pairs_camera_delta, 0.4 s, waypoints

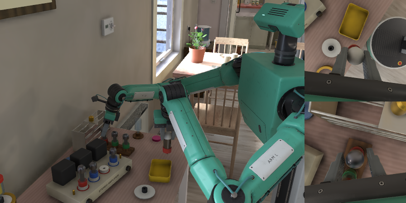R -233 143 1479, -35 87 34, -7 -39 92, 42. L 57 128 1137, -5 72 69, 99 -3 10, 28. Base. Camera 806, 1 -92 -40

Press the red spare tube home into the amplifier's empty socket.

R: position x=+1 y=+1 z=+0 grip=-40 | L: position x=+0 y=+0 z=+0 grip=-28 | base forward=+0 left=+0 turn_left=+0.0
